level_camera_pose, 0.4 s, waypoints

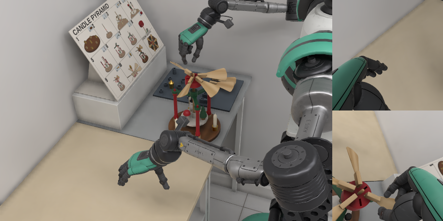R 44 782 1272, -10 99 -1, -88 -10 -46, 9, tips 14 30 124, 15 64 125, 7 43 70, -10 41 64, -21 39 59. L -103 849 754, 1 100 0, 94 -1 -35, 96, tips 15 12 123, 21 -106 124, 4 -106 125, -13 -107 122, -28 -104 102. Base. Camera 1075, -3 62 78, 100 6 0
R511696568490599499412490454009t500500500i500500500m500500500r500500500l500500500 L474712438501600500594499465096t500500500i500500500m500500500r500500500l500500500 B500500500

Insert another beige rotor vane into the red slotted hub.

R518703581493600503401493508009m500500503r500499502l500500501
